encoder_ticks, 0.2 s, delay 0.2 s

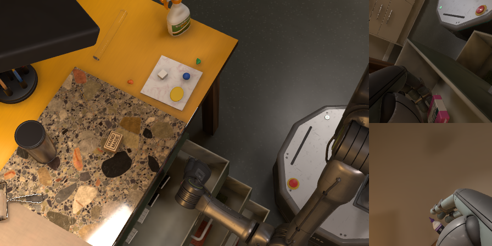R joints 83 -1 107 -1 -83 93, 688 67 1406, 55 84 3, 80 -53 27, 114, tips 18 -13 147, 25 124 148, 5 125 149, -15 125 145, -33 123 122. L joints 1 31 95 -118 78 75, 498 397 485, 41 8 -91, 12 98 14, 44, tips 17 -25 148, 25 -88 149, 5 -84 148, -15 -80 145, -32 -83 130. Torso joints 554. Camera 165 849 2356, 23 -31 -92, -87 -49 -5
2994,2035,3261,2039,1100,3103,114,18,-13,147,25,124,148,5,125,149,-15,125,145,-33,123,122,2058,2400,3132,710,2939,2897,44,17,-25,148,25,-88,149,5,-84,148,-15,-80,145,-32,-83,130,554

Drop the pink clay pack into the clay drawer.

2994,2034,3262,2038,1100,3103,114,18,-13,147,25,124,148,5,125,149,-15,125,145,-33,123,122,2080,2369,3042,688,2926,2832,29,19,-43,144,24,-74,146,5,-81,148,-15,-80,145,-32,-83,130,554
